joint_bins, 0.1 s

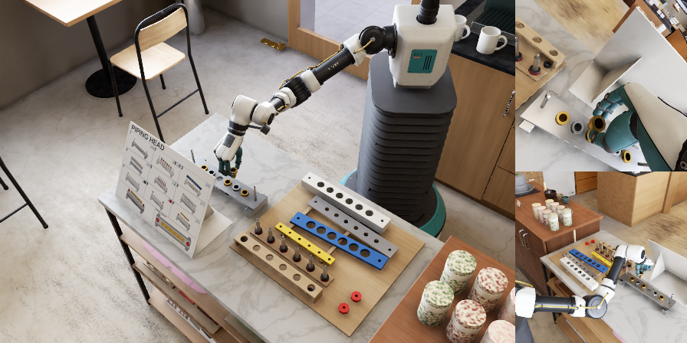R joints 41 55 74 37 -81 17, 515 -650 938, -1 1 -100, 84 -54 -1, 22, tips 15 26 125, 24 62 126, 6 63 125, -10 43 56, -22 42 51. Torso joints 264. Base. Camera 1661 -369 2160, -68 -12 -73, -11 99 -6

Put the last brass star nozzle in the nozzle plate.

124 133 119 134 136 122 18 128 128 128 128 128 128 128 128 128 128 128 128 128 128 128 128 128 128 128
